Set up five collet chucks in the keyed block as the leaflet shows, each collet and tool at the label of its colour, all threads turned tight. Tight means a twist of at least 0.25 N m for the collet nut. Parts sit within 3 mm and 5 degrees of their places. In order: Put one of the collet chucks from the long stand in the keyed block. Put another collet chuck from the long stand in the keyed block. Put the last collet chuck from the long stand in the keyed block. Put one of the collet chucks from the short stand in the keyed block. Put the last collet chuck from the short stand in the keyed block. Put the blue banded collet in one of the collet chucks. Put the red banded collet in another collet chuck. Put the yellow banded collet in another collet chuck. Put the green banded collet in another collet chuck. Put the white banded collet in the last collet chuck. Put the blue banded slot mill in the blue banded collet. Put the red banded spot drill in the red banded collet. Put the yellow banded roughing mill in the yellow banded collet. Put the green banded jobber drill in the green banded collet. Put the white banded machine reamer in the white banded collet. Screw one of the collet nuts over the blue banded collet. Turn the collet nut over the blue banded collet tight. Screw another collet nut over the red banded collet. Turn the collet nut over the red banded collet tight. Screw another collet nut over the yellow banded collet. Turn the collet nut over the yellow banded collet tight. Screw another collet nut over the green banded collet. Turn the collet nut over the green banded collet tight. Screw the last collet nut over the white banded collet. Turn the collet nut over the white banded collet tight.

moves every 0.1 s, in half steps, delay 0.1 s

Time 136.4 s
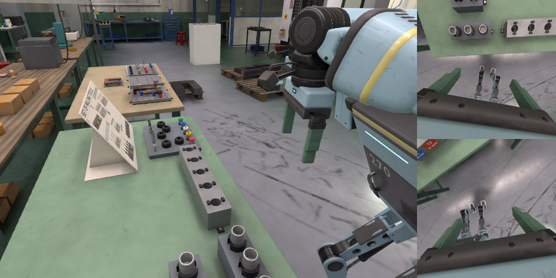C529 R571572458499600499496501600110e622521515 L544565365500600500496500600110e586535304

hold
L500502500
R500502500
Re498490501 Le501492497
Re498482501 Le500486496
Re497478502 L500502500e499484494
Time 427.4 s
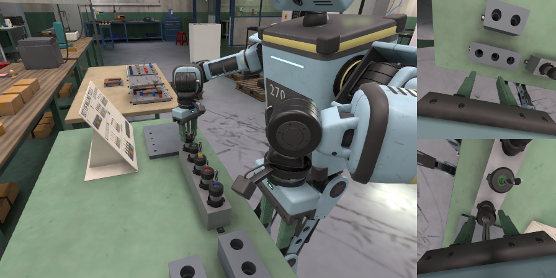C529 R480614461500600498448499415052e486571538 L528593332500600500469500595046e603535313

R500500500497394499500
R500500500497396499500
R500500500500396500500
R500500500500394500500e493482500
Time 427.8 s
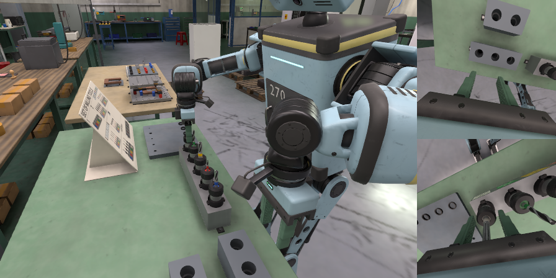C529 R480614461501600498516498401052e485569539 L528593332500600500469500595046e603535313

R500498500497394499500
R500500500499396498500
R500500500499396498500
R500500500497394499500
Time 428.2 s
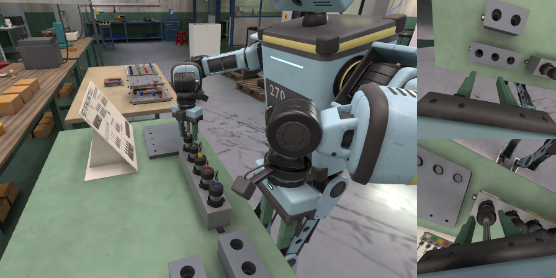C529 R480614461502600500582499443052e483565538 L528593332500600500469500595046e603535313

R498500501497394499500
R498500501500398500460
R500500500500432500460
R502500499500472500460
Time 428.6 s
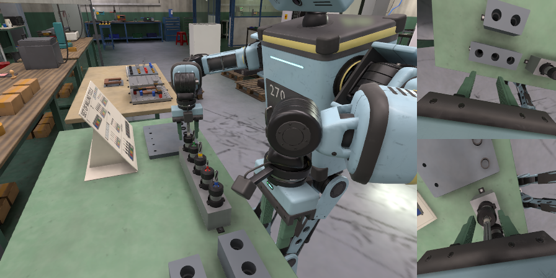C529 R480614461501600501596499529044e483563538 L528593332500600500469500595046e603535313

R500500500500494500490
R500500500499504498490
R500500500498536501490
R499502498497576502500e504502507
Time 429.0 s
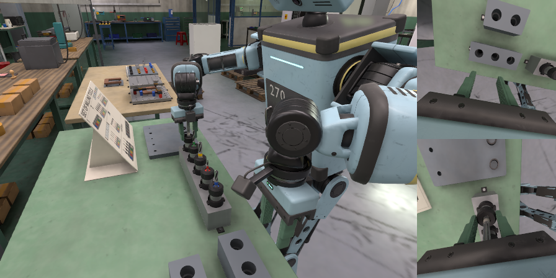C529 R480614461501600501592499540041e483563538 L528593332500600500469500595046e603535313

R499502498497594502500
R499502498499598503500
R499502498501600502500
R499502498500600500500
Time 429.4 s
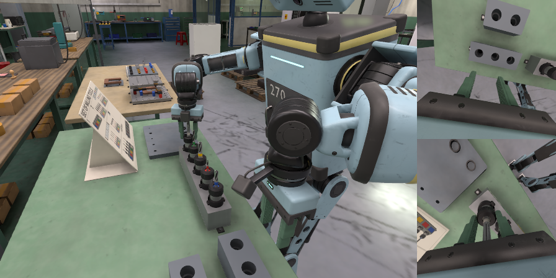C529 R480614461500600499599500485041e484564539 L528593332500600500469500595046e603535313

R499502498500600500500
R499502498500600500500
R499502498500600500500
R499502498500598500500
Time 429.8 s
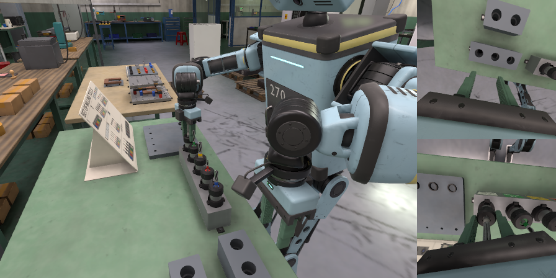C529 R480614461500600498553499415041e485568539 L528593332500600500469500595046e603535313

R499502498500572500500
R499502498500542500500
R499502498500526500500
R499502498500522500500
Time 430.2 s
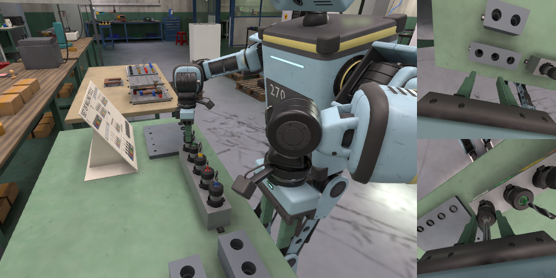C529 R480614461499600498500498400041e485570539 L528593332500600500469500595046e603535313

R499502498500522500500
R500502500500522500500
R500502500500522500500
R499502498502522499500e497496499
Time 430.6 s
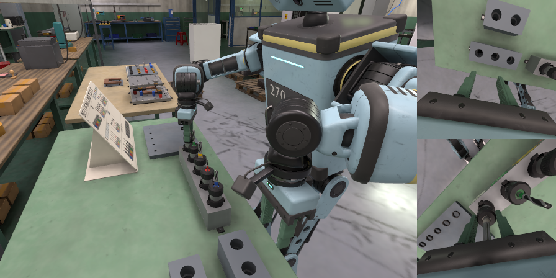C529 R480614461499600498483498401041e486571539 L528593332500600500469500595046e603535313

R499502498502522499500
R499502498500522500500
R500502500500524500500
R500502500500524500500
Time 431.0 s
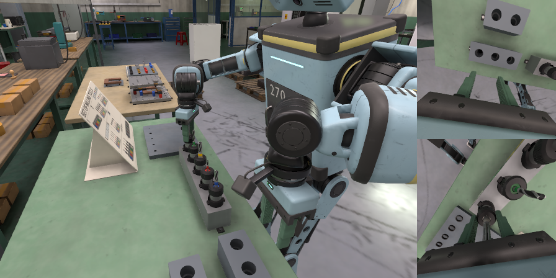C529 R480614461499600499469498405041e485571538 L528593332500600500469500595046e603535313

R500502500500524500500
R499502498500522500500
R499502498500518500500
R499502498500514500500
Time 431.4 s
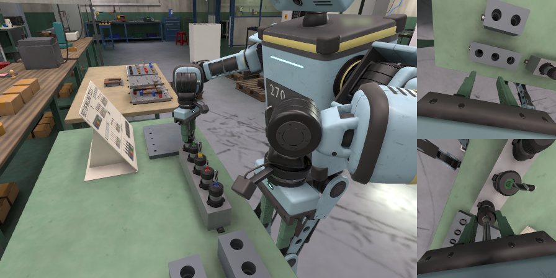C529 R480614461499600499452498412041e486571538 L528593332500600500469500595046e603535313

R500500500500496500500
hold
hold
hold
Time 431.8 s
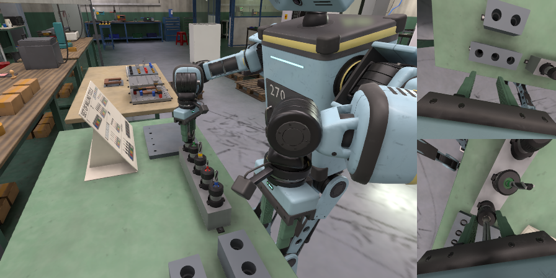C529 R480614461499600499450498413041e486572538 L528593332500600500469500595046e603535313

hold
R500500500500500500515
hold
hold
hold
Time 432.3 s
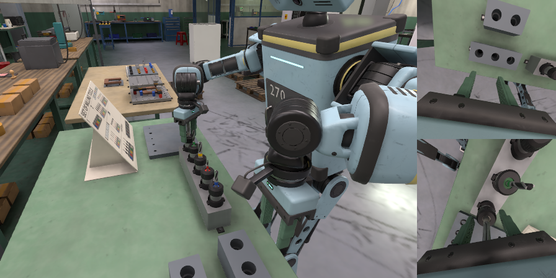C529 R480614461499600499450498413056e486572538 L528593332500600500469500595046e603535313

R500494500
R499478498
R499458498500502500500e491474496
R500438500500510500500e485448497
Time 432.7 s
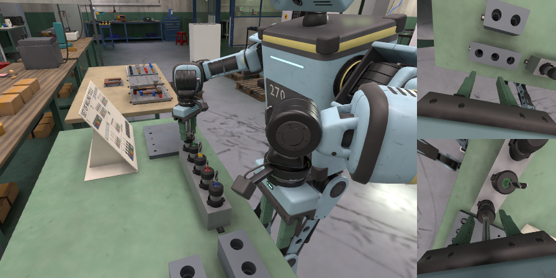C529 R480610461499600499450498413056e485571538 L528593332500600500469500595046e603535313

R500422500500520500500e482426501
R499414503500528500500e485420502
R494424517500534500500e493428516
R489452548501534497500e507456544
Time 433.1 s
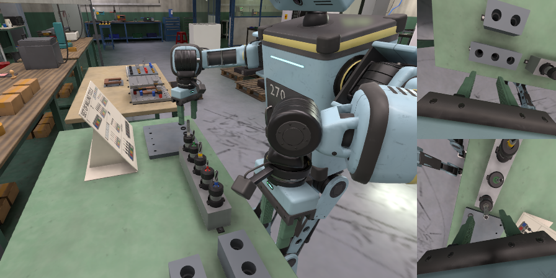C529 R480593461498600499437498423056e482556538 L528593332500600500469500595046e603534313

R483478574501534497500e523482568
R480496585500534500500
R480504585500534500500
R480508585502534499500
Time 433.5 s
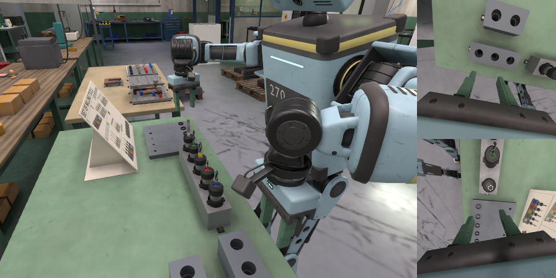C529 R476589478499600499418499442056e486550551 L528593332500600500469500595046e603535313

R480506585502532499500
R480506585502532499500
R481508587502534499500
R481508587501534502500
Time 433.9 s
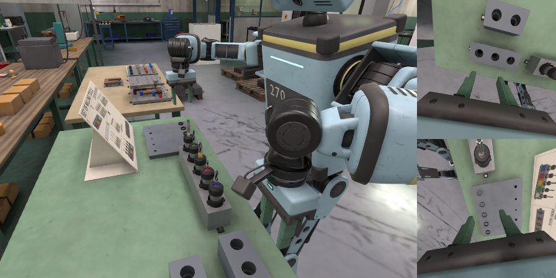C529 R471591496500600500406500465056e496550567 L528593332500600500469500595046e603535313

R480506585501534502500
R481506583502532499500
R483506574502530499500
R486504556500522500500
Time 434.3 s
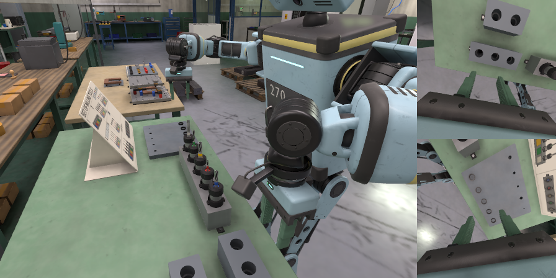C529 R467592515500600500401500490056e507549579 L528593332500600500469500595046e603535313

R491502537500514500500
R496502516
hold
R500500500
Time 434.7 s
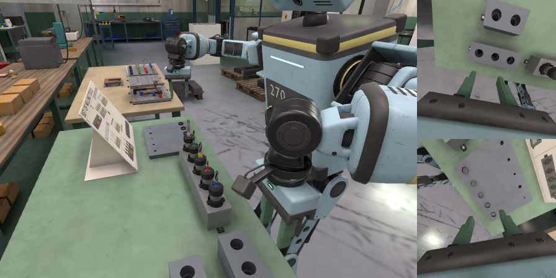C529 R465593522500600500400500499056e512548583 L528593332500600500469500595046e603535313

hold
hold
hold
hold
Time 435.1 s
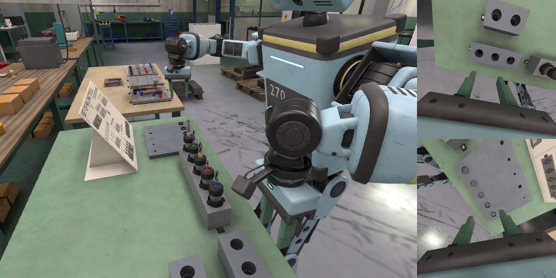C529 R465593522500600500400500499056e512548583 L528593332500600500469500595046e603535313

hold
hold
hold
hold
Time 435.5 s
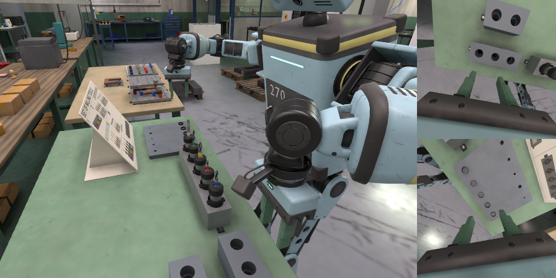C529 R465593522500600500400500499056e512548583 L528593332500600500469500595046e603535313

done
